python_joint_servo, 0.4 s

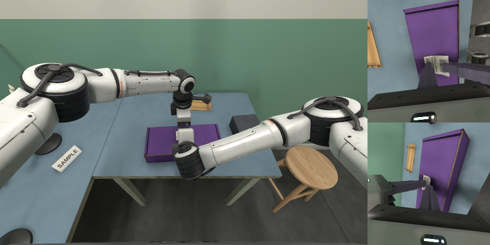R joints 74 13 -112 109 -159 84 18, 482 -2 851, 71 5 -70, -70 -5 -71, 0. L joints 86 0 -111 55 99 -70 -32, 538 2 832, 0 0 -100, -100 -7 0, 0. Torso joints 396. Base. Head 0 50. Camera 146 0 1361, 64 0 -77, 0 -100 0
right.servo_j([1.298, 0.235, -1.946, 1.908, -2.769, 1.458, 0.320])
right.gripper.move(0.000)
left.servo_j([1.496, -0.003, -1.944, 0.964, 1.729, -1.224, -0.552])
left.gripper.move(0.000)
torso.move(0.396)
base.move(0.000, 0.000, 0.000)
head.move(-0.002, 0.874)

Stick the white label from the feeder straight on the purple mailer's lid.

right.servo_j([1.298, 0.236, -1.946, 1.908, -2.768, 1.457, 0.319])
right.gripper.move(0.014)
left.servo_j([1.491, -0.002, -1.946, 0.963, 1.727, -1.219, -0.554])
head.move(0.000, 0.874)
